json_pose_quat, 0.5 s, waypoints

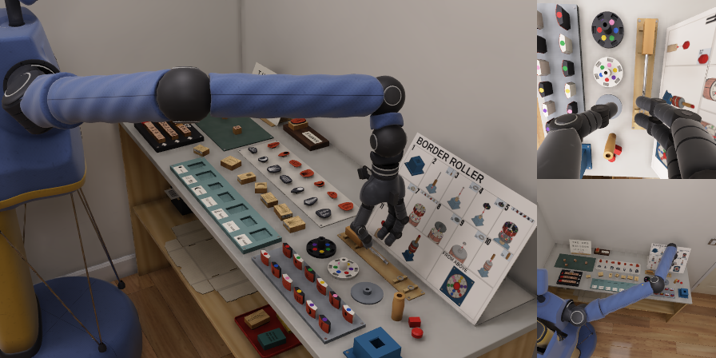R 798 -790 116, -1 1 -100, 99 16 -1, 28, tips 0 -26 177, 15 24 178, -15 24 178. Base. Camera 147 -1937 1065, 27 81 -52, 95 -32 0
{"arm": {"position": [0.798, -0.790, 0.116], "rotation": [0.006, -0.648, -0.762, 0.000], "gripper": 0.028, "thumb": [0.000, -0.026, 0.177], "index": [0.015, 0.024, 0.178], "middle": [-0.015, 0.024, 0.178]}, "base": [0.000, 0.000, 0.000]}

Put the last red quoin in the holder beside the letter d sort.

{"arm": {"position": [0.812, -0.811, 0.116], "rotation": [0.001, -0.671, -0.742, 0.002], "index": [0.015, 0.023, 0.178]}}
